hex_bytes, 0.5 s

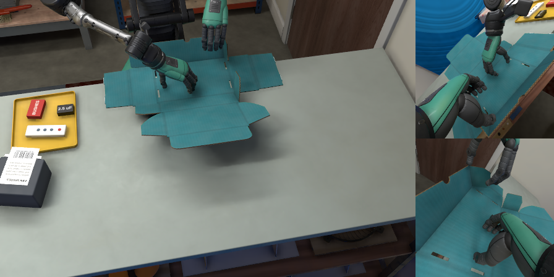R -89 1066 948, -3 100 3, 99 3 11, 60, tips 15 9 125, 21 84 125, 4 84 125, -12 85 122, -28 87 109. L 11 985 1068, -3 100 0, 12 0 99, 60, tips 15 -9 125, 21 -84 125, 4 -85 125, -13 -84 122, -28 -87 109. Base. Camera 1885, 1 82 57, 100 -1 0

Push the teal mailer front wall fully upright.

8008008008008008004D58008008008008008008008008008008008008008008007F577CAE67C77B98595F1800800800800800800800800800800800800800800800800800800
